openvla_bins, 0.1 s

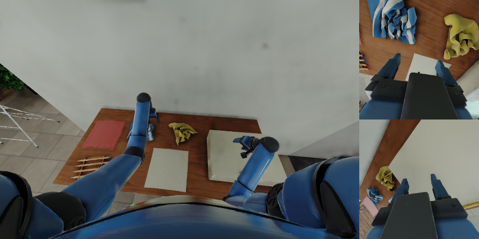R 384 158 767, -12 19 98, 76 65 -3, 60. L -203 17 861, 0 60 80, 100 -3 2, 94. Base. Camera 947, 0 -60 -80

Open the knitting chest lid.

134 135 124 128 126 141 152 128 128 128 128 128 128 255 128 128 128
